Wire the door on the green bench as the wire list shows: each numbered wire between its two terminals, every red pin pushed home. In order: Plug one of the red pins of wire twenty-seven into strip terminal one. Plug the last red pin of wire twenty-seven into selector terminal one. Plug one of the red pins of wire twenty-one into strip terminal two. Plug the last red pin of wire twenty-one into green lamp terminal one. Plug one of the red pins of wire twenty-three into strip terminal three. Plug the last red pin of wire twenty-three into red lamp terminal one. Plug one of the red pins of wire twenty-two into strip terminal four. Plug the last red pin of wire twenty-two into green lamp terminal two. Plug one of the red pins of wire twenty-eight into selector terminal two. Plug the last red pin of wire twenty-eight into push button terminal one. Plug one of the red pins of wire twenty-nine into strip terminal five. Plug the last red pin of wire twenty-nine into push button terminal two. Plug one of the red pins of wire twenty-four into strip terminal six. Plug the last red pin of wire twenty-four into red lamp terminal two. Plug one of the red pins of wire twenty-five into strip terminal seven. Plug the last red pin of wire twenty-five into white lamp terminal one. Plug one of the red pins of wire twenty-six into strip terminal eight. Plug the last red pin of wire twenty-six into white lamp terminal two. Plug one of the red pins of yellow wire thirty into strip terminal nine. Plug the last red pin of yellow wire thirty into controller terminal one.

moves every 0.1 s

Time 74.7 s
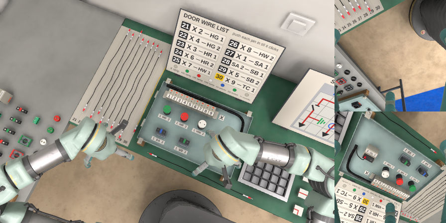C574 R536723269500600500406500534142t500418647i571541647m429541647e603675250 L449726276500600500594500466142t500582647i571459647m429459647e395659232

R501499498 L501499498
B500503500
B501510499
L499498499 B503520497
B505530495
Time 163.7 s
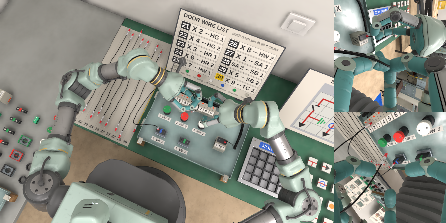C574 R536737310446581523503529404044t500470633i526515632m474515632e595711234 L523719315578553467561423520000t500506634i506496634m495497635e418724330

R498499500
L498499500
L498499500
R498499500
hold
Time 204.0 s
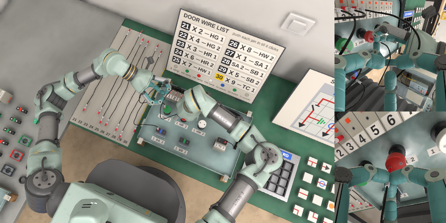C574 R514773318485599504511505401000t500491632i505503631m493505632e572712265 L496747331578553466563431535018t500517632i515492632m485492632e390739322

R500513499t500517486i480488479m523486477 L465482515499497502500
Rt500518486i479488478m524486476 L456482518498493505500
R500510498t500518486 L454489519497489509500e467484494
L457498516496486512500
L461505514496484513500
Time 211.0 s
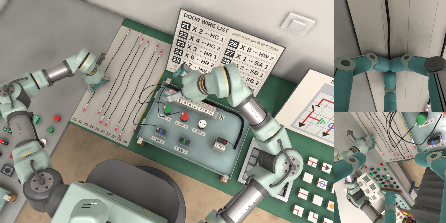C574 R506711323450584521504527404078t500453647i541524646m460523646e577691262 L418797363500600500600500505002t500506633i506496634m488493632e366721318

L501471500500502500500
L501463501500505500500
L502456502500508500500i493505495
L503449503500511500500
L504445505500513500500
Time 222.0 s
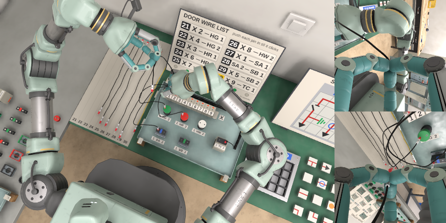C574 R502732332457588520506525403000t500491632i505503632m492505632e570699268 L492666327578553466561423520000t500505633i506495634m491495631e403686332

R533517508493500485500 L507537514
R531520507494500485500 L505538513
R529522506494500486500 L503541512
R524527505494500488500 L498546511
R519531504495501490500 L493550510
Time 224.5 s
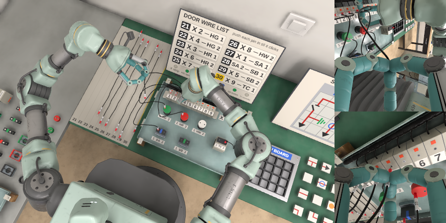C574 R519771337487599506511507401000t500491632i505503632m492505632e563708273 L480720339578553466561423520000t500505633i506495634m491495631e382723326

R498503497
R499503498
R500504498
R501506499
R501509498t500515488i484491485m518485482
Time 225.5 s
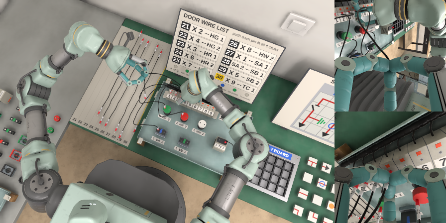C574 R519775337487599507511508401000t500491632i504504630m491504632e563711273 L480720338578553466561423520000t500505633i506495634m491495631e382723326

hold
hold
R501503498t500514490i484490485m519490484
R501499498t500505497i494496496m508496496
R501498498t500499500i501500500m500500501
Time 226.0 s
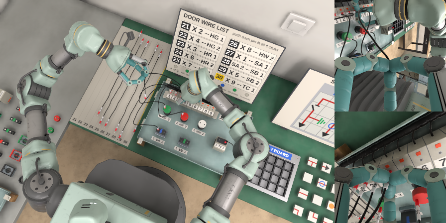C574 R519775337487599506511508401000t500491632i504503631m491504632e563711273 L480720339578553466561423520000t500505633i506495634m491495631e383723326

R501498498t500498500i502501500m498501500
Rt500496500i503502500m497501500
R501496498t500496500i504503500m496501499
R501486498t500488500i512507501m490506499
R501474498t500491500m492505500
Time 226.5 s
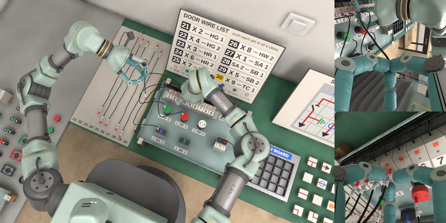C574 R519773337487599506511508401018t500481632i512508631m484508632e563710273 L480720339578553466561423520000t500505633i506495634m491495631e382723326

R502463497i509504502m495504501
R504457497i505502501 L503498498
R508453495501500503500t500491501i509505501m493505500 L512492496
R512449493502500505500 L525486493
R517447488504500508500t500494500i506503500 L539479490
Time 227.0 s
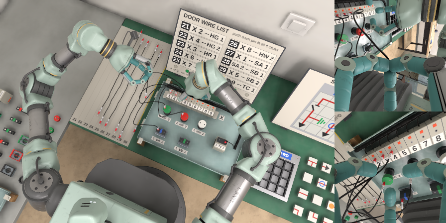C574 R522753336484598508511509401041t500471633i524514633m475514632e567699271 L485717338578553466561423520000t500505633i506495634m491495631e385722327

R522446483505500510500 L548475487
R526451473505500512500 L553475485
R528459463505500513500 L554478481
R529469453505500513500 L554484478
R529477447505500512500 L553489474
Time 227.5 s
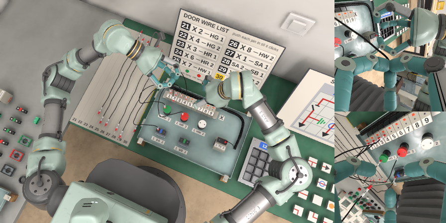C574 R533735322466593516508519402043t500470632i526515632m474515632e584694254 L508709331577553466561423520000t500505633i506495634m491495631e405716332

R529482445504500512500e538516442 L551496470e547503500
R527485445504500512500 L549501467
R520488449504499512500 L545507463
R511491457505499512500 L540511462
R495498475504499510500 L532512465
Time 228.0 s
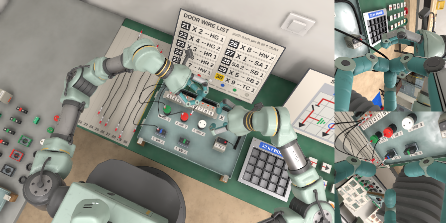C574 R542729300450584522504528404043t500470632i526515632m474515632e598701228 L530711316577553466561423519000t500505633i506495634m491495631e424718331

R484503494503500507500 L524510472
R483504504501500504500 L513505484
R489502504
L499499498
hold
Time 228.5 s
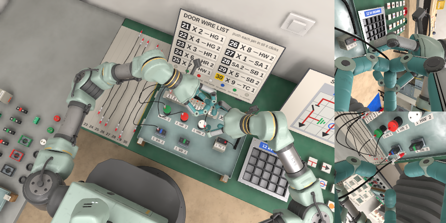C574 R538731300446581524502530405043t500470632i526515632m474515632e598705226 L535713310578553466561423520000t500505633i506495634m491495631e430720330

hold
hold
hold
R498499501 L497499501
R497499501 L496499502
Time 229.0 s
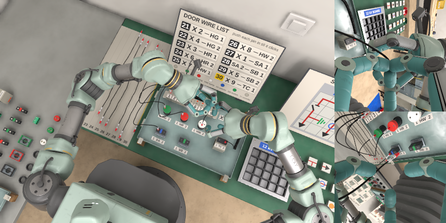C574 R538731300446581524502530405043t500470632i526515632m474515632e598705226 L535713310578553466561423520000t500505633i506495634m491495631e430720330

hold
hold
hold
hold
hold
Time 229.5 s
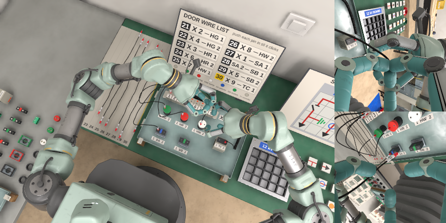C574 R538731300446581524502530405043t500470632i526515632m474515632e598705226 L534713310578553466561423520000t500505633i506495634m491495631e430720330

hold
hold
hold
R494507502497500501500t500501500i497498500m503498500
R490515504493500502500t500502500i496498500m504498500
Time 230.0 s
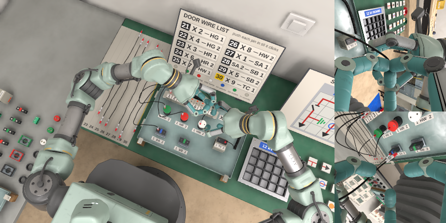C574 R537732301445581522502528404041t500471632i524514632m475514632e598705226 L534713310578553466561423520000t500505633i506495634m491495631e430720330

R486523506490500503500t500505500m504498500
R486524507490500504500t500506498i494497497m505497497
R485522506493500503500t500502500i499499500m501499500
R485517505496500502500t500504498i492495496m507496496
R485513503t500499502i502501502m499501502
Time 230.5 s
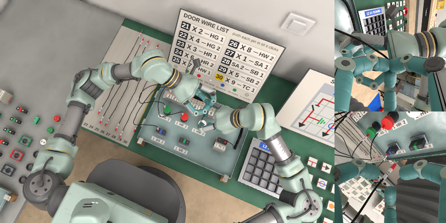C574 R531742303442580513501517401027t500477631i517510630m482511630e595710233 L534713311578553466561423520000t500505633i506495634m491495631e430720330

R486510502t500499501m498501502
R489506501
hold
hold
hold
R498499500t500503500i498499500m502499500
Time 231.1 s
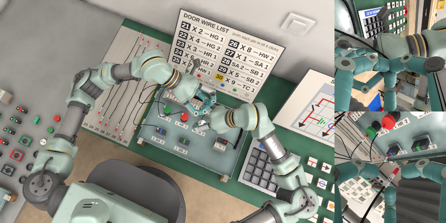C574 R528744304442580513501517401034t500475632i522513633m479512633e594712235 L534713311578553466561423520000t500505633i506495634m491495631e430720330

R498499501t500505498i494497497m506497497
Rt500503500i497498500m503498500
Rt500504500i496498500m504498500
Rt500502501i497498501m503498501
Rt500503501i496498501m504498501
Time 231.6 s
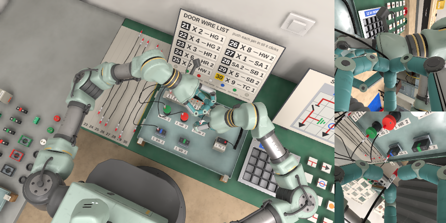C574 R528745304442580513501517401022t500481632i516510632m484510632e594712236 L534713311578553466561423520000t500505633i506495634m491495631e430720330

R498498499t500503500i496497500m504498500
Rt500504500i496497500m504497500
Rt500504500i495497500m504497500
Rt500504500i495498500m504497500
Rt500504500i495497500m505498500
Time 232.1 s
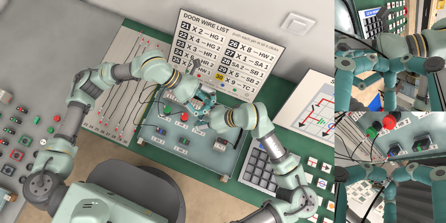C574 R528744304442580513501517401009t500486633i510506633m489506633e594712236 L534713310578553466561423520000t500505633i506495634m491495631e430720330

Rt500504500i495497500m505498500
Rt500505500i495497500m505498500
Rt500504496i493496494m507496494
Rt500511491i485492485m515490485
Rt500515487i481489479m520487478
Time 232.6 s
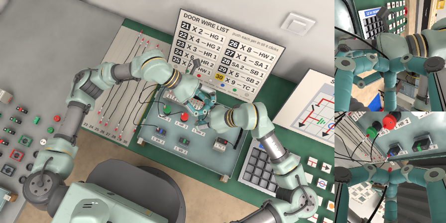C574 R528744304442580513501517401000t500490632i505503632m493505632e594712236 L534713310578553466561423520000t500505633i506495634m491495631e430720330

Rt500512491i485492486m516489484
R497499500500500499500 L496500500
R490501506500498496500 L483505506
R480504513500497491500i485492485m516488483 L468511513500499500500
R472505519500495488500 L454517521500498500500
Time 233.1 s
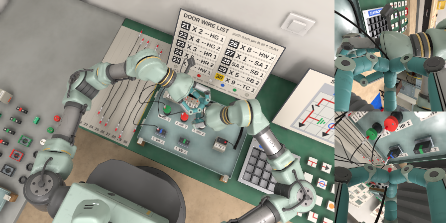C574 R524746307446584511505516401000t500490632i505503632m493505632e592711240 L528716313578553466561423520000t500505633i506495634m491495631e425722330

R468506522499495486500t500512490i484492484m517488482 L448519524
R467506522499494486500t500513490m517487481 L446520524
R468507521500494486500m518487481 L447520523500499500500e451517493
R469507520500494486500i483491483m518487480 L448521522
R470508520500495486500t500514489m518486479 L449522522500498500500
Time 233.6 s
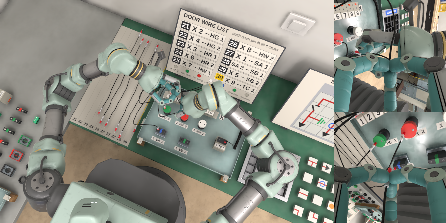C574 R511750317464593506517513402000t500490631i505503632m493505632e579705259 L505726324579553468560423521000t500505633i506495634m491495631e402729328

R471511519500495486500i482491482m519486479 L450525521
R473516518500495487500m519486478 L453530520
R479523514500495489500t500515488i481490481 L458536516500499500500
R485529510500496491500i481490480m520485477 L465541512
R492531505501497493500 L473542507500498501500
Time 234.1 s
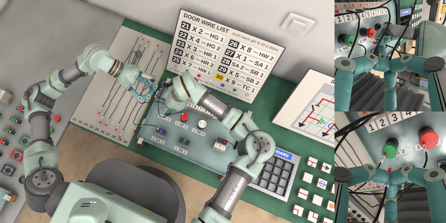C574 R501758324480598503525509404000t500490631i505503632m493505632e564702273 L486739332579552470560423522000t500505633i506495634m491495631e382735321

R495528502501498495500t500516487i480490479m520484475 L480538504
R498517500501499497500m521484475 L488524500
R499507499i480489478m521484474 L494511499
hold
hold
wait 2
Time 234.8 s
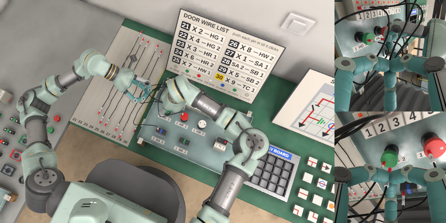C574 R500766325485599504528508404000t500490631i505503632m493505632e561705275 L481750334579553471560423523000t500505633i506495634m491495631e376739317

hold
R501498498 L502498498
R502498497 L503498497
hold
Ri480490479m521483474
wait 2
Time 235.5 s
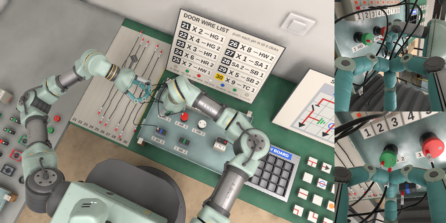C574 R501765324485599504528508404000t500490632i505503632m493505632e562705274 L481749333579553471560423523000t500505633i506495634m491495631e376739317

R502504499499500500500
R503509500498500501500
R503511499
R501509499499500501500
R499505498
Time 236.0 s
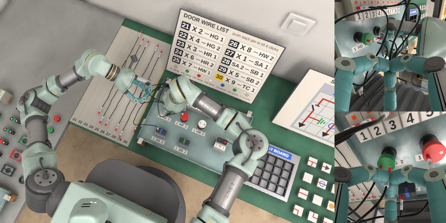C574 R501769325484599502528506404000t500490632i505503632m493505632e561707274 L481750333579553471560423523000t500505633i506495634m491495631e376739317

R498504497
R498503496i480490480m521482473 Lt500499498i497503496m499500500
R498503496 Lt500506499i504499498m497498501
R499503498 L500498499t500511500i508496499m495497502
R500504499t500518486i478488476m523486475 Lt500511500i509496500m495497502
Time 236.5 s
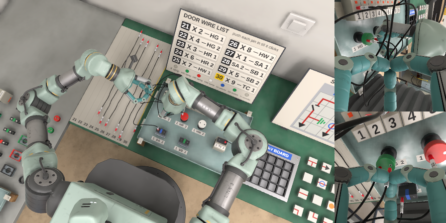C574 R500771324484599502528506404000t500490632i505503632m493505632e561708274 L481749333579553471560423523004t500509632i508495632m489494631e376739317

R501506499
R502509499 L498497499i503499500
R502513499 L490492503t500500499
R502516499 L480485507500499500500t500499500
R501516499499500500500 L472484510499495503500
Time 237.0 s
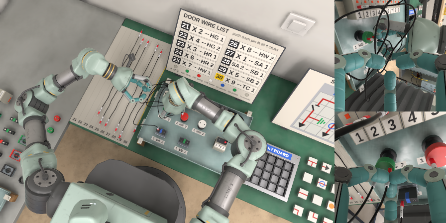C574 R500773324484599502527507404000t500490631i505503631m493505632e561710274 L478747334579553471560423523018t500517632i515492633m485491633e374737316

L471486509497491506500
L475493507495486510500
L481499505494484512500
L487503502494482513500
L490505501494482513500
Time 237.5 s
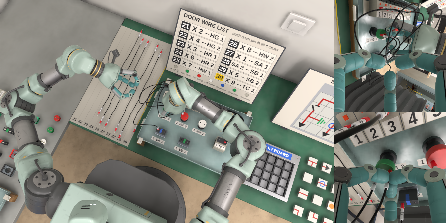C574 R500774324483599502527507404000t500490631i505503631m493505632e561711274 L467745338576563482563434541018t500517632i515492633m485491633e365730314

L491506500494482513500
L492507500494482513500
L492508500494482513500
L493507500494482513500
L493508500494482513500
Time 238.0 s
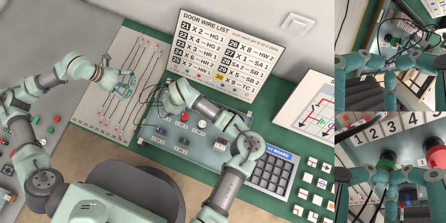C574 R500774324483599502527507404000t500490631i505503631m493505632e561711274 L463749338565576496560451563018t500517632i515492633m485491633e364727315

L494508501494481513500
L494509500494481513500
L494509500494482513500
L494509500494482513500
L495510500494482513500
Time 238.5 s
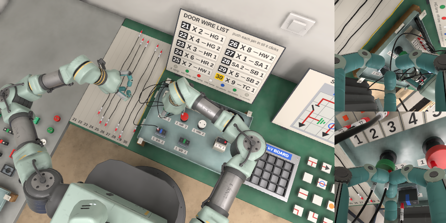C574 R500774324483599502527507404000t500490631i505503631m493505632e561711274 L460754339549587505547469583018t500517632i515492633m485491633e367724318

L495511500494482513500
L495512500494482513500
L495513500494482513500
L496513500494482513500
L496515500494482513500
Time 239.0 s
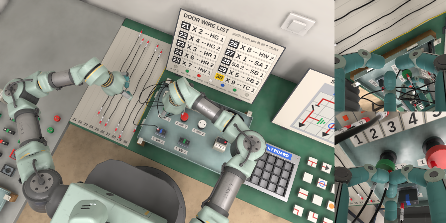C574 R500774324483599502527507404000t500490631i505503631m493505632e561711274 L457760340529595507526485595018t500517632i515492633m485491633e373722322

L496517500494482513500
L497519499494481513500
L498520499494482513500
L498521499494482513500
L498520499494483512500
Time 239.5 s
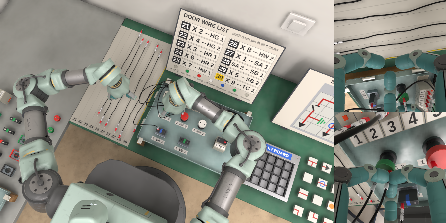C574 R500774324483599502527507404000t500490631i505503631m493505632e561711274 L454769339508600503500497600018t500517632i515492633m485491633e382722325

L498513499496488509500
hold
hold
hold
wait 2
L501500500
